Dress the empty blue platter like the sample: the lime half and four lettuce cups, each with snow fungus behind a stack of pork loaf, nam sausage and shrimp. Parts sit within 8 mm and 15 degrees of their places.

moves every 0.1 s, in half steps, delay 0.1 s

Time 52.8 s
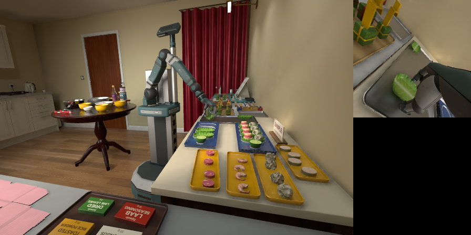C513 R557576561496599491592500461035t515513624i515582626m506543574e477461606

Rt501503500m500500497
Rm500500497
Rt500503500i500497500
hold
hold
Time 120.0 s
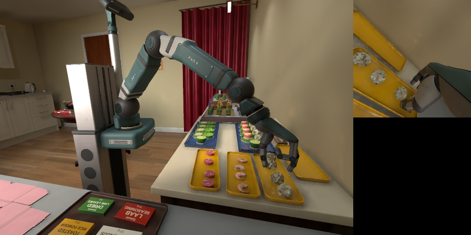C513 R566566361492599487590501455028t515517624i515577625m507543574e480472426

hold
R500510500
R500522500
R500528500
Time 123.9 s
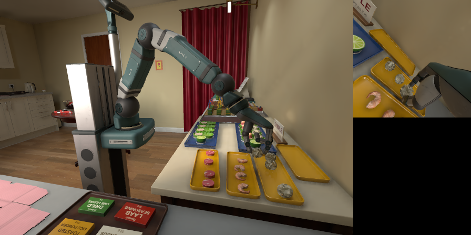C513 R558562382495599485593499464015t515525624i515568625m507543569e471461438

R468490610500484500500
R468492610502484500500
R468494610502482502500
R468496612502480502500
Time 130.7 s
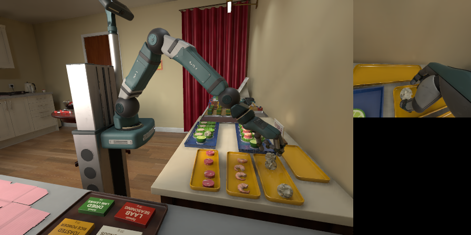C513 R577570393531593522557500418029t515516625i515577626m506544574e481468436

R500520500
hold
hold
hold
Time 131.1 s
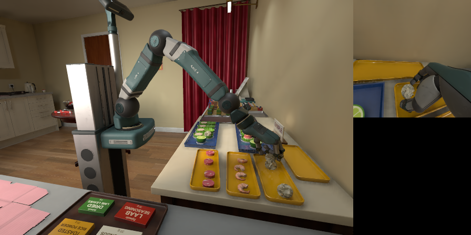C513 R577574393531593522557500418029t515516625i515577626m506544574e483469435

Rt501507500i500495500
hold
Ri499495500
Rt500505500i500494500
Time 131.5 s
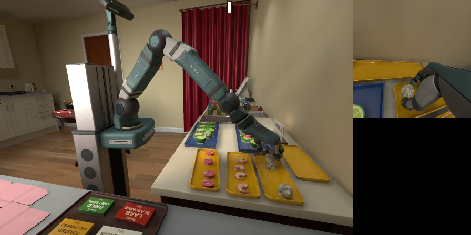C513 R577574393531593522557500418022t515522625i516573626m506544574e483469435

Rt500504500i500494500
Rt499504500i500494500
Rt500501500i500498500
Rt500504499i500495499m500500498
Rm501500497
Rt500506499i500494499
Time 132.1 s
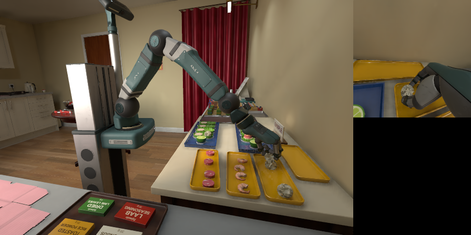C513 R577574393531593522557500418016t515525625i515569626m506544573e483469435

Rm500500497
Rm500500497
hold
R500492500
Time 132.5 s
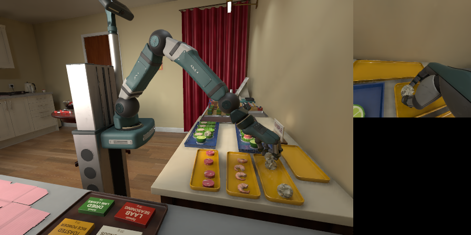C513 R577574393531593522557500418015t515526625i515568626m506544570e483469435

R500478500
R500472500
hold
hold
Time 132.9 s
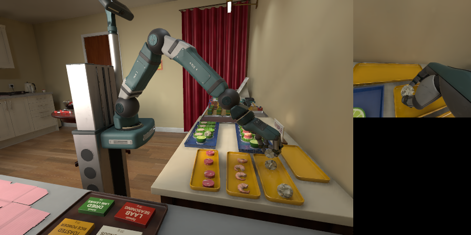C513 R577570393531593522557500418015t515526625i515568626m507544569e481468436

hold
R494482513
R488462528500496500500
R477446552500494500500
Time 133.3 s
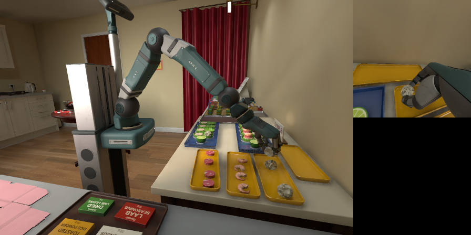C513 R577568394531592522557500418015t515526625i515568626m507544569e480467437

R468442571500490500500
R460444587500488500500
R457450595500486502500
R456466603500484502500
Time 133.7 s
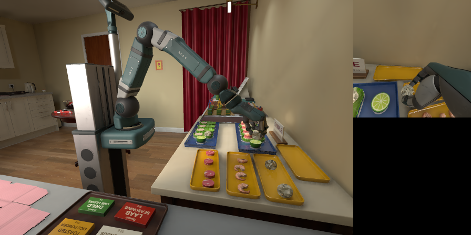C513 R569556409530593524563499422015t515526625i515568626m507544569e469459445

R455482608500482502500
R453496610500480502500
R453504610500478502500
R455512610500478502500
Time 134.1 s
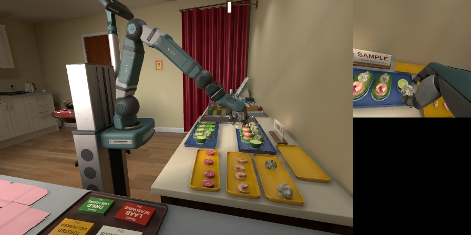C513 R559553430526593527572500431015t515526625i515568626m507544569e457453454

R456516612500478500500
R456520612500476502500
R455524610500474502500
R457526607500474502500
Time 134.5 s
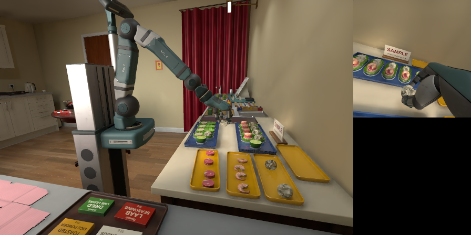C513 R550556451521593530583500444015t515526625i515568626m507544569e448451459

R459528605500474500500
R463530592500476500500
R469536577500480502500
R480540555502486502500
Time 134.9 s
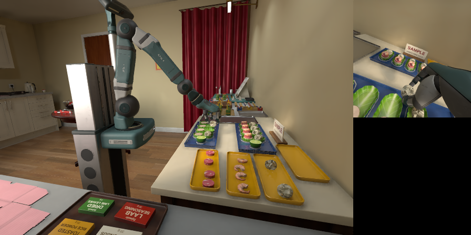C513 R541562469515594532591499458015t515526625i515568626m507544569e444451461

R487542538502492500500
R493536521
R497528510500498500500
R501514504
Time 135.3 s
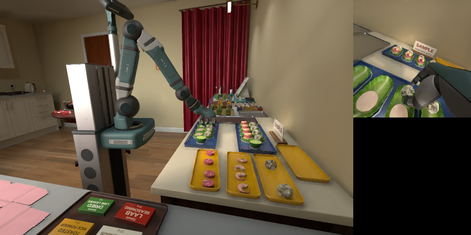C513 R538571476513593533593500463015t515526625i515568626m507544569e452452462

hold
hold
Rt500504499i501496499m500500499
Rt500501500i500499500m500500499
Rt500499500i500501500m500500501
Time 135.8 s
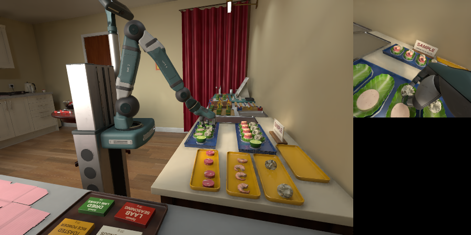C513 R538571476513593533593500464015t515526625i515568626m507544569e452452462

Rt500497500i500503500m500500501
hold
hold
Rt500501500m500500502
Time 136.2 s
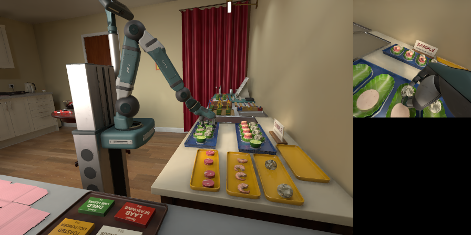C513 R538571476513593533593500464019t515523625i515571626m507544569e452452462

R500498500t500501500
Ri500499500
R500494500m500500502
R500492500
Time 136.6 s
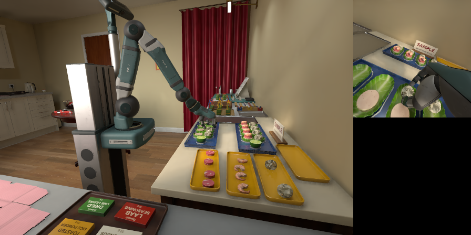C513 R538571476513593533593500464019t515524625i515571626m507544571e452452462

Ri500499500m500500502
Rm500500502
hold
hold
R500488498t500493500i500507500
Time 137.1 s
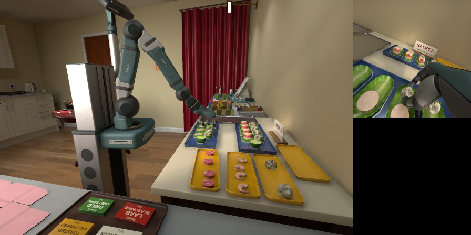C513 R539570476513593533593500464018t515524625i515570626m507544574e451452462

R501474494
R504458471498506500500
R510450444496510503500
R516458415492516503500
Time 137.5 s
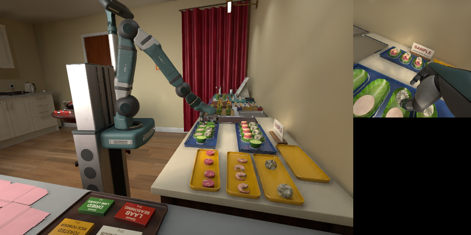C513 R539563471514594532592500460028t515517625i515577626m507544574e444451461

R519474394492518503500t500499500
R519486384491520505500
R519488380491518505500
R519490378491518505500
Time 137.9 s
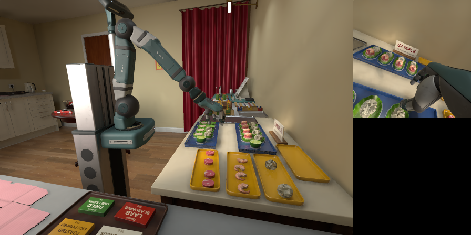C513 R543559452515596526587500450029t515517625i515577626m507544574e443451460

R520492376491518505500
R520496376491516505500
R520496376491514505500
R519498378491512505500
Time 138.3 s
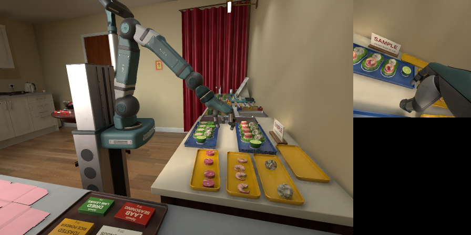C513 R548557428513597519580500441029t515516625i515577626m507544574e449451456

R519502378491512505500
R518504376491510505500
R518506376491508507500
R519508378491506507500
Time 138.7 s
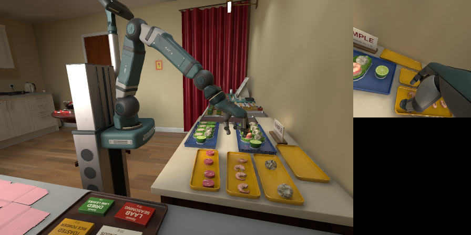C513 R552557404510599513576500435029t515516625i515577626m507544574e458454449

R519510380493506505500
R519512380493506505500
R519514380493504505500
R519516380491502505500
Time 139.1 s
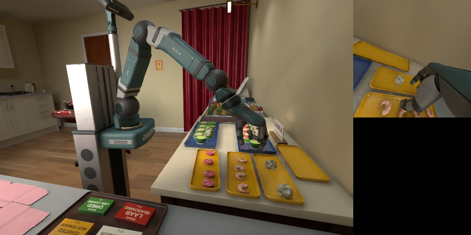C513 R556559381506600508573501432029t515516625i515577626m507544574e467460439

R519516382491500505500
R518518386493500505500
R517520394493500505500
R512526415494500503500
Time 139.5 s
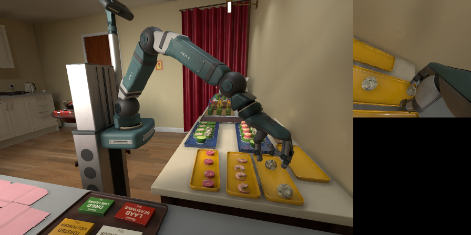C513 R561563355501600502573501431029t515516625i515577626m507544574e478471423

R509526440496500503500
R503518467
hold
R500500498
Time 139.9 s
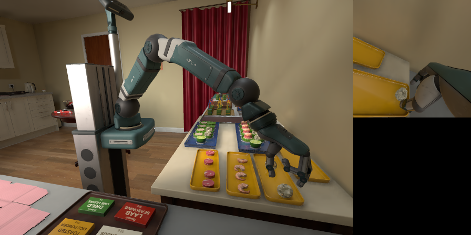C513 R562566346499600501573501431029t515516625i515577626m507544574e480477418

hold
R500502500
R500512500
R500522500
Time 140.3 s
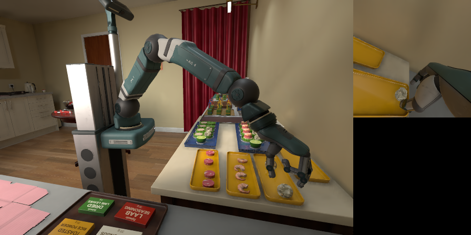C513 R562567346500600500573501431029t515516625i515577626m507544574e480477418

R502528500
R500528502
R500522502
R500518500
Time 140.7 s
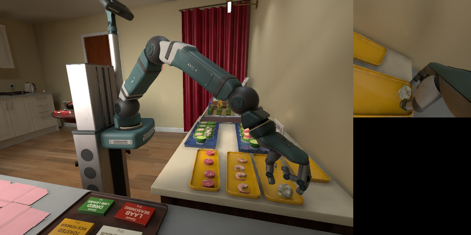C513 R562572347500600501573501431029t515516625i515577626m507544574e482479417

hold
R500504500
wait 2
Rt500506500i500493500
hold
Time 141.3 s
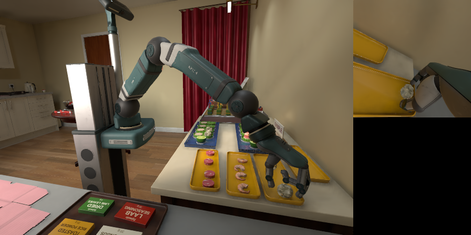C513 R563574347500600501573501431029t515516625i515577626m507544574e482480417

Rt500506500i500493500
Rt500505500i500493500
Rt500505500i500493500
Rt500501499i500497499
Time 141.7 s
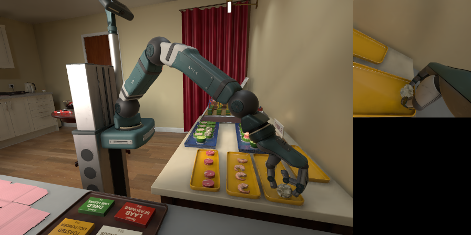C513 R563574347500600500573501431019t515522625i515570626m507544574e482480417

Rt500504499i501495498m500500499
Rm500500497
Rt500507499i500494499
Rm500500497
